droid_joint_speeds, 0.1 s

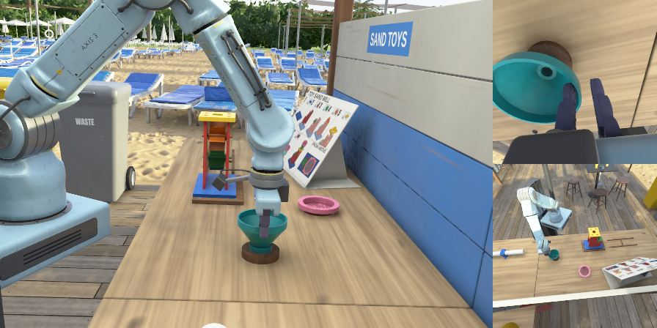R joints 81 41 16 109 -30 37 1, 231 -457 85, 0 0 -100, -88 -47 0, 18. Torso joints 542. Base. Camera -527 -778 439, 87 42 -27, 44 -89 4

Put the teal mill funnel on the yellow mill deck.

[-0.01, -0.01, -0.01, 0.01, 0.02, 0.00, 0.03, 0.75, 0.000, 0.000, 0.000, 0.00]
